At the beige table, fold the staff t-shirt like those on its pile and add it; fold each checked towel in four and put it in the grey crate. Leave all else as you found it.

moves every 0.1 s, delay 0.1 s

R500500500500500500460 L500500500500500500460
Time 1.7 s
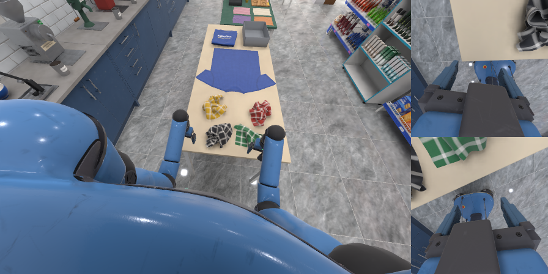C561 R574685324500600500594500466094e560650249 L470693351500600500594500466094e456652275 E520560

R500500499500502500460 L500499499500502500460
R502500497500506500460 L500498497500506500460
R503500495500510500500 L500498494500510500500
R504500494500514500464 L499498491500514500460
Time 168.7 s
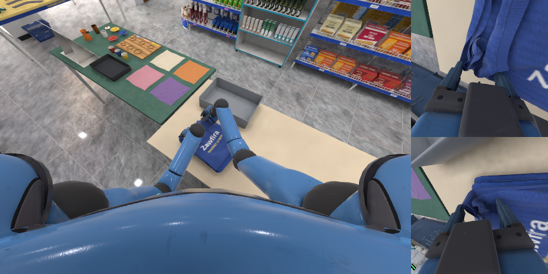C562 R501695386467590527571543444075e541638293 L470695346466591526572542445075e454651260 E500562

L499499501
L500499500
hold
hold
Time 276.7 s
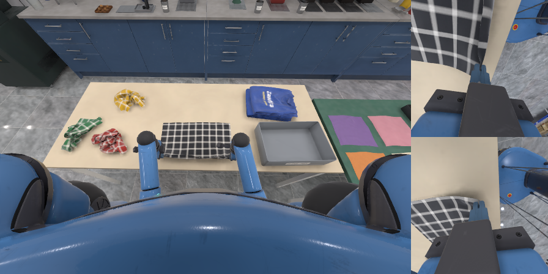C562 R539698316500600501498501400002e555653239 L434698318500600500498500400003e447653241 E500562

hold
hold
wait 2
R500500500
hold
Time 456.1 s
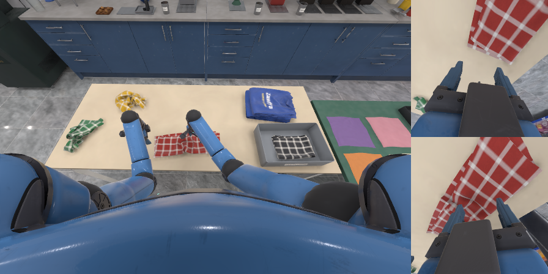C562 R486698350500600502579501439076e529641282 L410695348498600506530507405075e437648271 E500562

R512500502500515500500 L521510495498510499500
R512503501499515500500 L517509497498506499500
R512507501499515500500 L513508498498504499500
R512509501500515500500 L511509498499503500500
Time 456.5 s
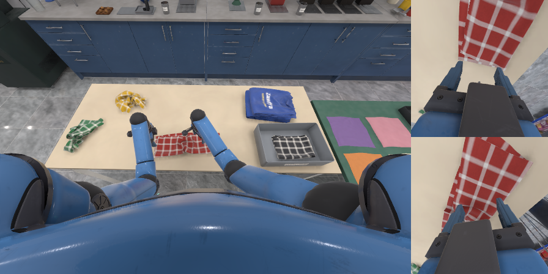C562 R492699351500600501562500422076e532642282 L419699347500600503518503402075e440649269 E500562

R512509501500515500500 L510509498500502500500
R512508501500516500500 L510508499500502500500
R512508501500516501500 L511508499499503500500
R512508501500515501500 L511508498499503500500
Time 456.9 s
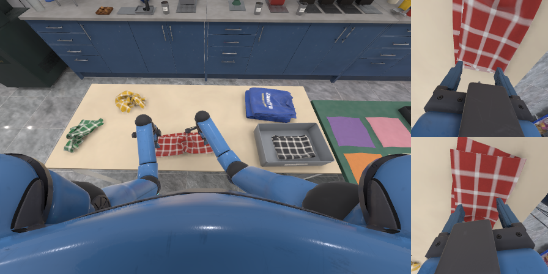C562 R497703352500600501541500409076e534643281 L424703346500600502514502401075e441650267 E500562

R512509501500515500500 L511509498499502500500
R511509502500515500500 L511509498499502500500
R511508502500515500500 L510508498500503500500
R509506500499512500500 L508506498500502500500
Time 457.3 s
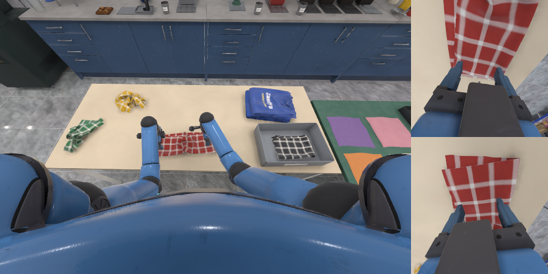C562 R502707353500600501519501402076e537644280 L429707345500600500510500400075e442650267 E500562

R506504500499508500500 L506504499
R503502500500504500500 L503502500500501499500
hold
L500499500500500500500
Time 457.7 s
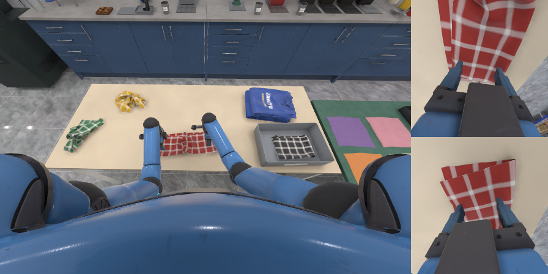C562 R504709353500600500508500400076e538644280 L431709345501600500508500400075e443650266 E500562

L500499500
R500501500 L500502500
R500511500 L500511500
R500520500 L500519500
R500517499 L500517500500500501500
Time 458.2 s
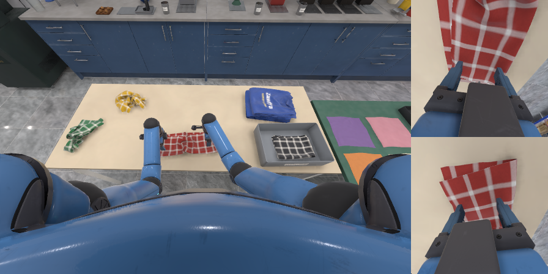C562 R504711353500600500508500400076e538644281 L431711345500600500508500400075e443650266 E500562

R500509500501500500500 L500510500
R500505500 L500506500
R501505499 L499504500
R503503500500501500500 L497502499500498500500
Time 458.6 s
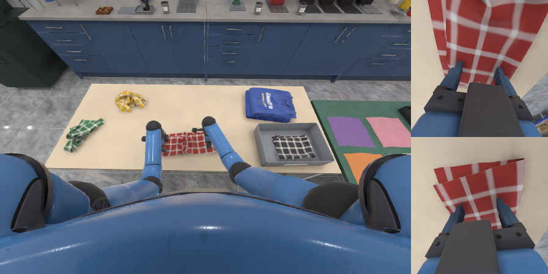C562 R505716352500600500508500400076e538643281 L431717345500600500508500400075e443650266 E500562

R506501500500502500500 L494501499500497500500
R507501500500503500500 L493500500500497500500
R507501500500503500500 L493500500500497500500
R507501500500503500500 L493500499500497500500
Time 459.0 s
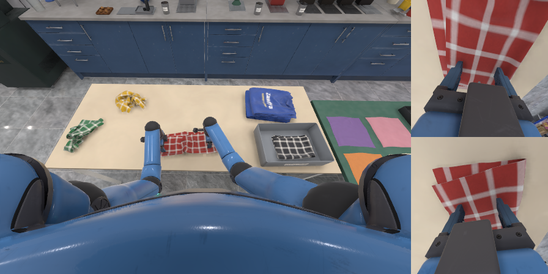C562 R506717353500600500505500400076e538644281 L429717345500600500511500401075e443650267 E500562

R508501500 L493500499500497500500
R508501500500502499500 L493500499500497500500
R507501500500503499500 L493500499500498500500
R507501501500503500500 L493500500500498500500
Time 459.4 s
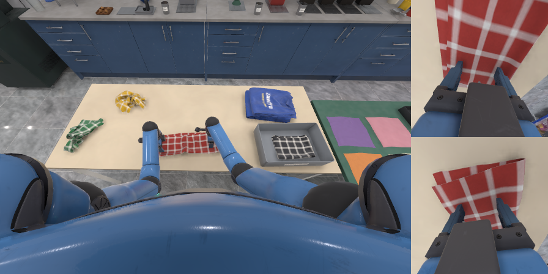C562 R509717353500600500502500400076e540644280 L425717345500600500516500401075e442650267 E500562

R507501501500502500500 L493500500500497500500
R505501500
R502501500500501500500 L499500500
R501501500
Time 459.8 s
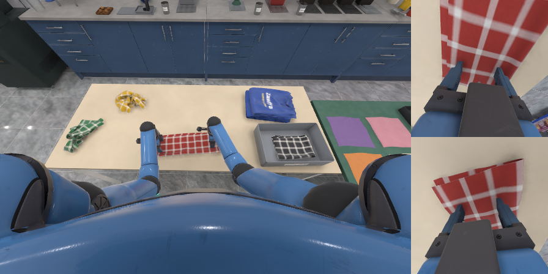C562 R512717353500600500499500400076e541645280 L423717345500600500519500402075e441650267 E500562

hold
hold
R501490500500500500490 L500491500500500500461
R503478499500500500490 L501481500
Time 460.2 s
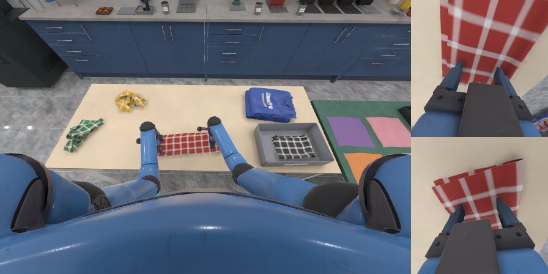C562 R512717353500600500498500400076e541645280 L423717344500600500519500402075e441650267 E500562

R505467499500499499465 L504473500500499500500
R509462498501497499500 L508469500500497500500
R517470495502491499500 L518476501500492500500
R525482492502486499500 L527486501500486500500
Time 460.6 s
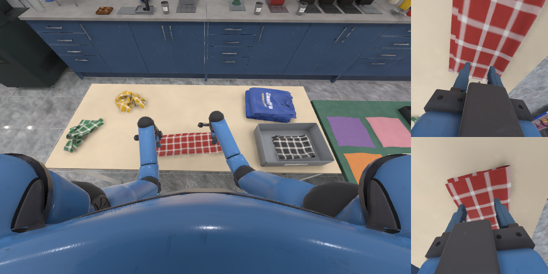C562 R515702353500600502502502400060e542646277 L426705345500600501523501403036e442650266 E500562

R528487491503484498500 L531491502501484499500
R529488491503484498500 L532491503501485499500
R528488491503484498500 L532491502501485499500
R527487491503484498500 L532491501501484499500
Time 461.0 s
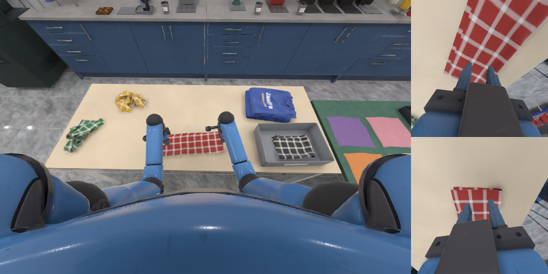C562 R528696349502600507526506404041e547649269 L439700346500600502545502411036e444650265 E500562

R528487491503484498500 L532491501501484499500
R528488491503484498500 L531491502501485499500
R527488491503484498500 L531491503501485499500
R527488491503484498500 L532491503501485499500
